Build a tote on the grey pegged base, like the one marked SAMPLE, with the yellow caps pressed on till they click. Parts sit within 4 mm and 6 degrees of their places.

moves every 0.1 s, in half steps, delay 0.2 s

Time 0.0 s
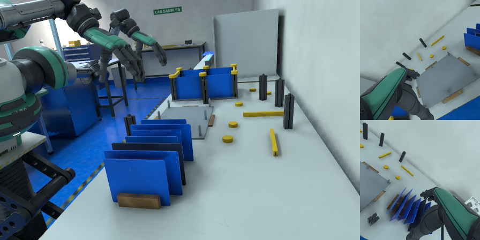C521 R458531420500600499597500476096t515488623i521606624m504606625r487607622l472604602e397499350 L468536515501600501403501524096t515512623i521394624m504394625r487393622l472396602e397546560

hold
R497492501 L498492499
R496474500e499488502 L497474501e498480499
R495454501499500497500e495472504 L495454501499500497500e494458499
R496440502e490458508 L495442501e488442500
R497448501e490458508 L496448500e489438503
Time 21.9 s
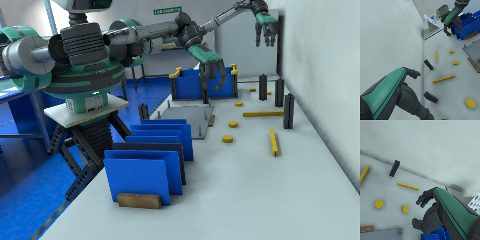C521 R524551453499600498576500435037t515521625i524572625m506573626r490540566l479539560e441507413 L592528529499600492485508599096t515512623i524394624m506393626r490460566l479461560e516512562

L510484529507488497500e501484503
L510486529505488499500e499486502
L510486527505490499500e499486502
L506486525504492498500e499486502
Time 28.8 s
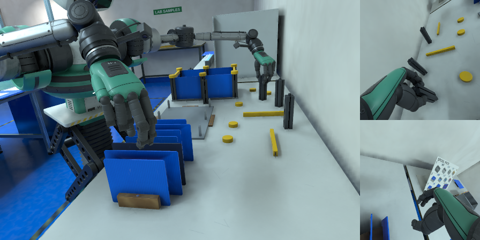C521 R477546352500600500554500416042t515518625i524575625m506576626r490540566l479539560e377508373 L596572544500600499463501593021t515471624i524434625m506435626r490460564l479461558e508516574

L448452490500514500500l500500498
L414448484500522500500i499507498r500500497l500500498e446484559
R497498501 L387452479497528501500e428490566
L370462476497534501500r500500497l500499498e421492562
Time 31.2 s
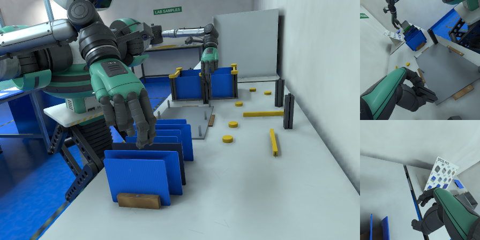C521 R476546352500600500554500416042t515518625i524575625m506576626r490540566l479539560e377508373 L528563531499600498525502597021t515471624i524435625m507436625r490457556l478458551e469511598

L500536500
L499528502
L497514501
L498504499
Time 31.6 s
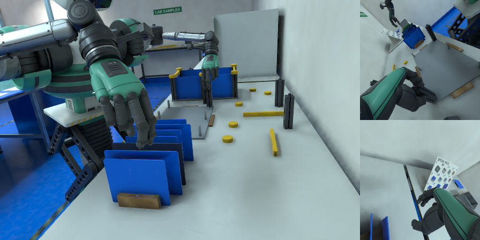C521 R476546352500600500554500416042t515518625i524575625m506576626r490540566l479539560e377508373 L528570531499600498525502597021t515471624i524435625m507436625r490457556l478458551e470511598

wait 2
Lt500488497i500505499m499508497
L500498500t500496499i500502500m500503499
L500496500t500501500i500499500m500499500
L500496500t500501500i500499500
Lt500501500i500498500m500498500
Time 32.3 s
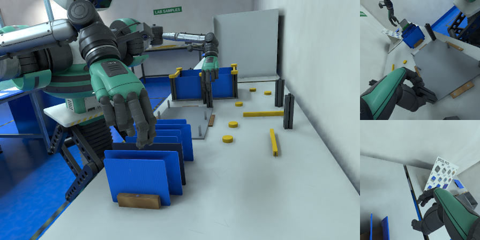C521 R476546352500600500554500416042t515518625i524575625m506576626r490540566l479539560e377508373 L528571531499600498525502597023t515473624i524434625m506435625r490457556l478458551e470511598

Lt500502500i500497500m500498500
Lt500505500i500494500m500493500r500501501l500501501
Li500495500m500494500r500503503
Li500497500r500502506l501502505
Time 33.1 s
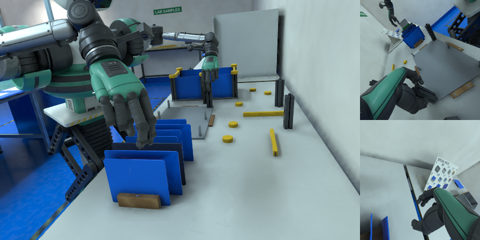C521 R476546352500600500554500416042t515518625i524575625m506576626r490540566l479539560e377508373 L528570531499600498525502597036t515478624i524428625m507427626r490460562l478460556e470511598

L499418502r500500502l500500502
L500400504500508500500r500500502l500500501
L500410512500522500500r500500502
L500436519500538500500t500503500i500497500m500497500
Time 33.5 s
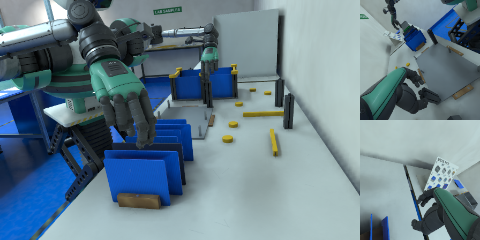C521 R476546352500600500554500416042t515518625i524575625m506576626r490540566l479539560e377508373 L528555531499600498528502596036t515478624i524428625m507427626r490460564l479461559e469510598

L500466528500554500500
L498486534502564501500t500503500e540510487
L498494538502568501500
L498496538502570501500
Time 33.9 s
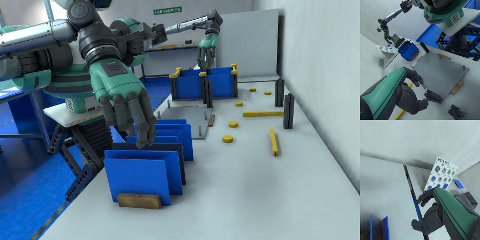C521 R476546352500600500554500416042t515518625i524575625m506576626r490540566l479539560e377508373 L528546536500600499558501581041t515481624i524425625m507425626r490460566l479461559e476511596

L498498538500570500500e533486485
L496500537500570500500e524472487
L495500536500564500500e514448488
L497500533500558500500e505430487
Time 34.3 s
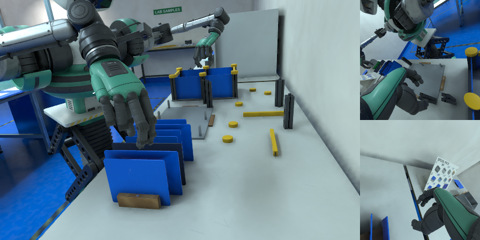C521 R476546352500600500554500416042t515518625i524575625m506576626r490540566l479539560e377508373 L527546544500600499590501544042t515482624i524425625m507424626r490460566l479461559e482509593

L498506531502556501500e502426485
L496514530500556500500e502440485
L497530524500544500500e502452485
L499548518500528500500e502462485
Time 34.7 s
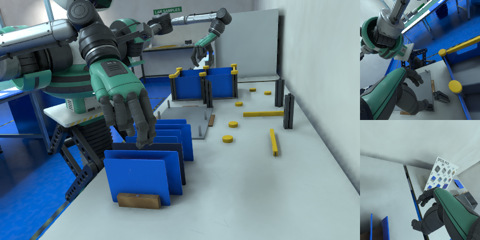C521 R476546352500600500554500416042t515518625i524575625m506576626r490540566l479539560e377508373 L527547551499600500600501505042t515482624i524425625m507424626r490460566l479461559e483496591

L499552509500514500500e507480488
L499542502e506492494
L500524500
L497510501
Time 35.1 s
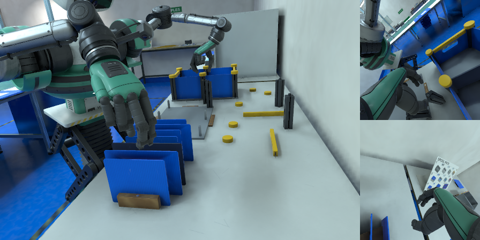C521 R477546352500600500554500416042t515518625i524575625m506576626r490540566l479539560e377508373 L527556553499600499600501491042t515482624i524425625m507424626r490460566l479461559e484491589

hold
hold
L500500500
hold
Lt500498500i500501500m500502500
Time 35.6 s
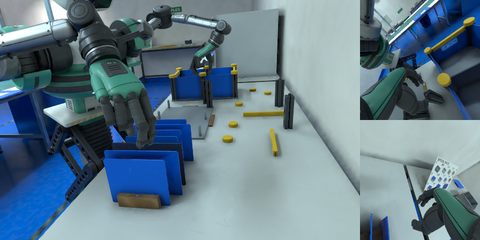C521 R476546352500600500554500416042t515518625i524575625m506576626r490540566l479539560e377508373 L526558553500600499600500492042t515482624i524425625m507424626r490460566l479461559e484491588

L502504501t500497500
L503512502501500498500t501492499i499503500m500504499r500500499l500500499
L505524503503500499500t500499500i500502500m500502500r500500501l500500501
L505536503504502498500t500495499i500503500m500504499r500500499l501500500
L503546502t500502500i500501500m499500500r500500501l500500501
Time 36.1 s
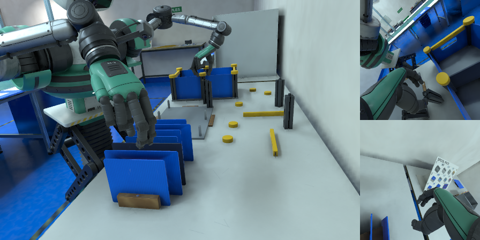C521 R476546352500600500554500416042t515518625i524575625m506576626r490540566l479539560e377508373 L527560553500600500600500492034t515476624i523427625m507428625r490460565l479461559e485491588

L501550503m500499500
L499544502
L500534500
L500520500
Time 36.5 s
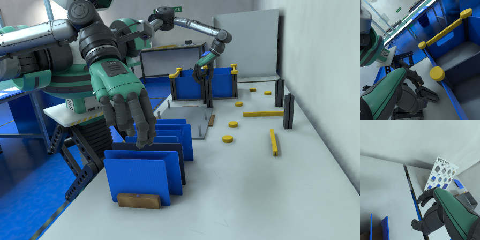C521 R476546352500600500554500416042t515518625i524575625m506576626r490540566l479539560e377508373 L528570554501600501600500491035t515478624i523428625m506428625r490460566l478461560e487493588

hold
hold
hold
hold
Li500501500m500501500
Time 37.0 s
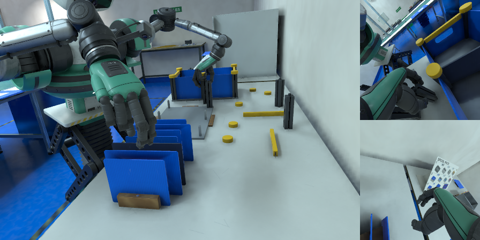C521 R476546352500600500554500416042t515518625i524575625m506576626r490540566l479539560e377508373 L528572554501600501600499491035t515478624i523428625m506427625r490460566l478461560e488494587

Lt500496500i500505500m500505500
hold
Li500505500m500505500
Lt500497500i500505500m500505500
Lt500497500i500505500m500505500
Li500505500m500505500
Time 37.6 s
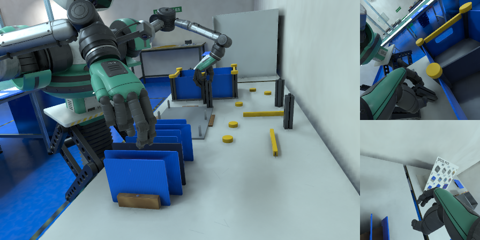C521 R476546352500600500554500416042t515518625i524575625m506576626r490540566l479539560e377508373 L528572554501600501600499491026t515474624i523434625m506433625r490460566l478461560e488494587

Lt499500500i500501500m500501500
Lt500493499i500503499m500503499r500500499l501500499
Lt501486496i499506498m499505497r500500497l501500497
Lt502482495i499507497m499507496
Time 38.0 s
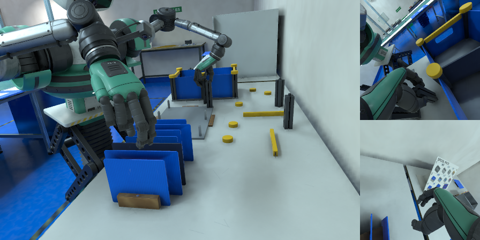C521 R476546352500600500554500416042t515518625i524575625m506576626r490540566l479539560e377508373 L528572554501600501600499491024t515475624i524436626m507436626r490460566l478461560e488494587

L498484499500498500500r500500497
L500462496500496500500i499509497m500509497r500500497l501500497
L500426488500492500500t502484496r500500497
L497392477500486500500r500500497
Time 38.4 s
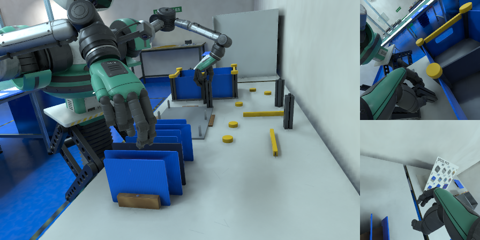C521 R477546352500600500554500416042t515518625i524575625m506576626r490540566l479539560e377508373 L528570554501600501600499492021t515472624i524436625m506436625r490460563l479461557e487493588

L495370469500478500500r500500497l500500498e481474500
L496364460500474500500e486464492
L495380446500464500500t501483495m499508497r500499497l500500498e495468490
L491406429500454500500e499478490
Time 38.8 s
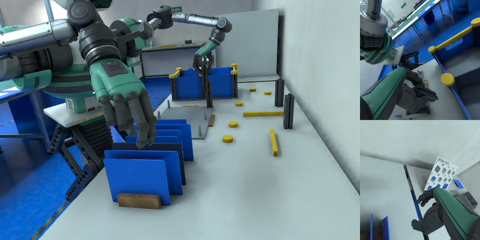C521 R476546352500600500553500416042t515518625i524575625m506576626r490540566l479539560e377508373 L527548549501600501600499503021t516473624i524437625m506437625r491460559l479461554e484488588

L488444411499440502500e502486492
L487478397497432501500r499499499l500499499e502498497
L487506390498426499500
L486528387498424499500e498504503
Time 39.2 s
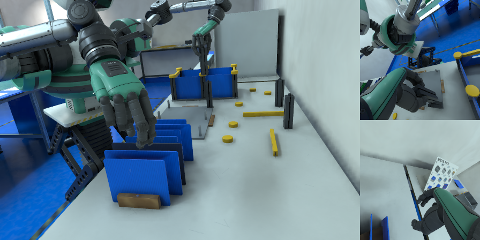C521 R476546352500600500553500416042t515518625i524575625m506576626r490540566l479539560e377508373 L525532534501600502593499537021t515473624i524437625m506437625r491459557l479461552e484485586

L485550389498424499500r500498499l500499499e504520509
L485570386498424499500e509520505
L485582393497428498500e509506496
L486584403497436498500e514492488
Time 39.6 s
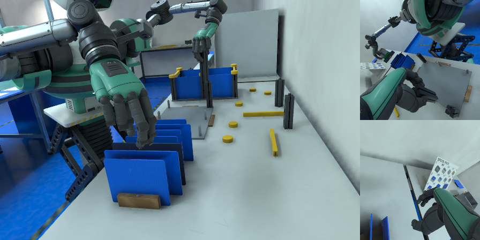C521 R476546352500600500553500416042t515518625i524575625m506576626r490540566l479539560e377508373 L523539511501600503562498578021t515473624i524437625m506437625r490458556l478459551e485487587

L489568428497452498500
L493550456497470498500
L498530480497486498500
hold
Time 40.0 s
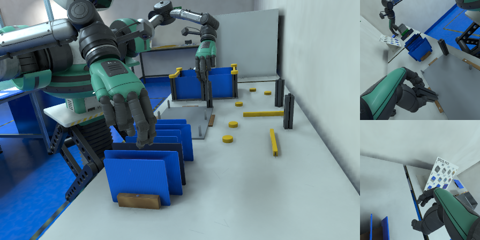C521 R476546352500600500553500416042t515518625i524575625m506576626r490540566l479539560e377508373 L521554494500600502527498596021t515473624i524437625m506437625r490457556l478459551e489486584

hold
hold
L497504498
L492510498498498499500
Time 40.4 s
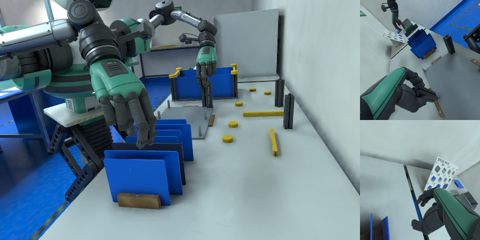C521 R476546352500600500554500416042t515518625i524575625m506576626r490540566l479539560e377508373 L521556492501600501524499597021t515473624i524437625m506437625r490457556l478459551e489486584

L490516497
L492520498498498496500
L494524499
L497528501
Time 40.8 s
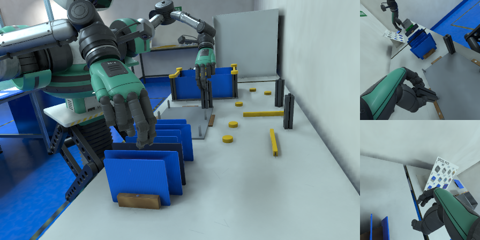C521 R476546352500600500554500416042t515518625i524575625m506576626r490540566l479539560e377508373 L519559492501600500523499597021t515473624i524437625m506437625r490457556l478459551e489486584

L498536499
L500540500
L500538500
L500528500
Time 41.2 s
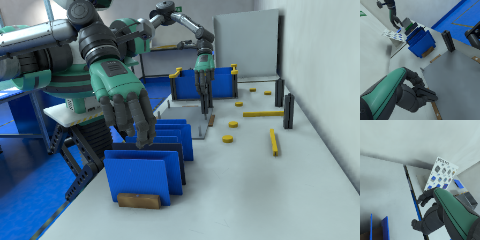C521 R476546352500600500554500416042t515518625i524575625m506576626r490540566l479539560e377508373 L519566491502600500523500597021t515473624i524437625m506437625r490457556l478459551e491488583

L498516499
hold
hold
L499502502
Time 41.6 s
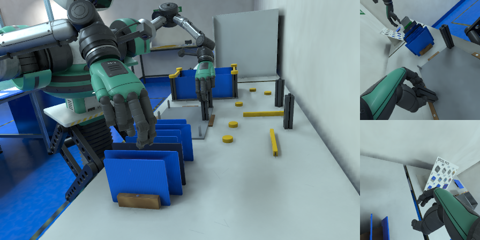C521 R476546352500600500554500416042t515518625i524575625m506576626r490540566l479539560e377508373 L519570491503600500522500597021t515473624i524437625m506437625r490457556l478459551e492489583

Lt501487497i499507499m500506498
L499500502t500496499i500502499m500502499
L499498502t500501500i500499500m500499500
Lt500501500m500499500
L500496500t500502500i500498500m500498500
Lt500502500i500498500m500498500
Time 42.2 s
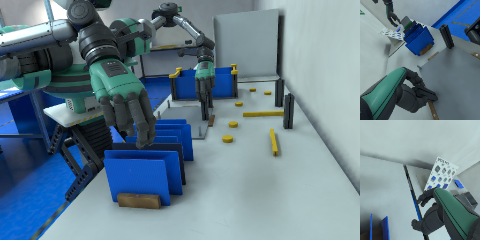C521 R476546352500600500554500416042t515518625i524575625m506576626r490540566l479539560e377508373 L519570492503600500522500597024t515475624i524435625m506435625r490457556l478459551e492489583

Lt500505500i500493500m500493500r500501501l500501501
Lt500504500r500503503l501502503
Lt500502500r500502506l500502505
L500496500r500501504
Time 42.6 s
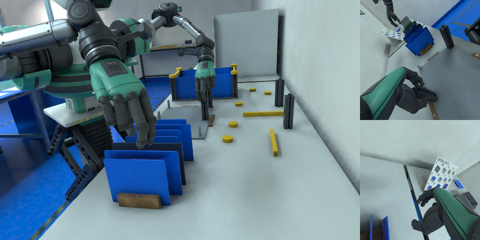C521 R476546352500600500554500416042t515518625i524575625m506576626r490540566l479539560e377508373 L519570491503600500523500597034t515478624i524430625m506430625r490459557l478460552e492489583

L500478500r500500503e491486499
L500454500r500500502l501500502
L500426500
L500402500r500500502l501500502
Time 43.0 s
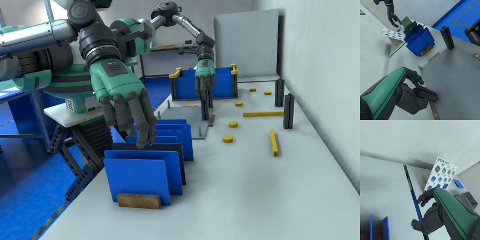C521 R477546352500600500554500416042t515518625i524575625m506576626r490540566l479539560e377508373 L519566492503600500523500597035t515479624i524428625m506428625r490460562l478461556e490487583

L500392500r500500502l500500502
L500394500r500500502e478484505
L502412501r500500502l500500502e485486502
L502436501r500500502
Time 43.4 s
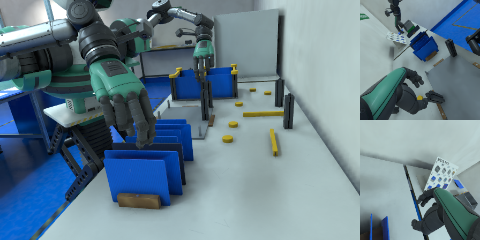C521 R476546352500600500554500416042t515518625i524575625m506576626r490540566l479539560e377508373 L519545491503600500522500597035t515479624i524428625m506428625r490460564l479461559e485484585

L500468500
L500488500
hold
hold
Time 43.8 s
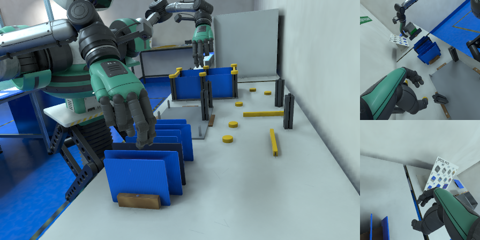C521 R476546352500600500554500416042t515518625i524575625m506576626r490540566l479539560e377508373 L519537492503600500522500597035t515479624i524428625m506428625r490460566l479461560e483483585

L502500501
L509500501502496501500
L522500502501490503500e512518503
L537500504500484504500e519536507
L552500506500476504500e526548507
